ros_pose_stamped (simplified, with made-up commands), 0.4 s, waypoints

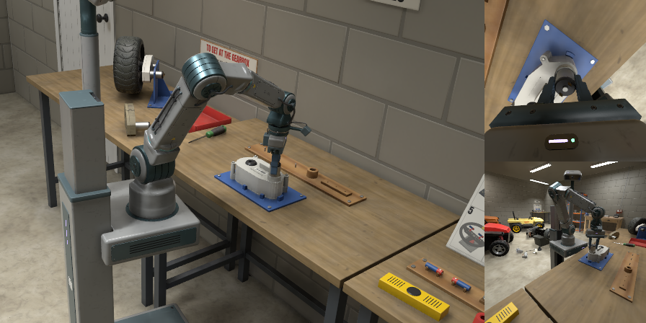R 438 -106 113, 0 -1 -100, -65 -76 1, 35. Base. Camera -498 -1463 888, 47 78 -42, 87 -48 7
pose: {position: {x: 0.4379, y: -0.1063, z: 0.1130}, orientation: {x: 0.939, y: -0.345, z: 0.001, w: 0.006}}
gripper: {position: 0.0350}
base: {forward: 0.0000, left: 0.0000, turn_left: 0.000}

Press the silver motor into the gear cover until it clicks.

pose: {position: {x: 0.4388, y: -0.1064, z: 0.1106}, orientation: {x: 0.943, y: -0.333, z: -0.001, w: 0.000}}
gripper: {position: 0.0250}
base: {forward: 0.0001, left: 0.0000, turn_left: 0.000}
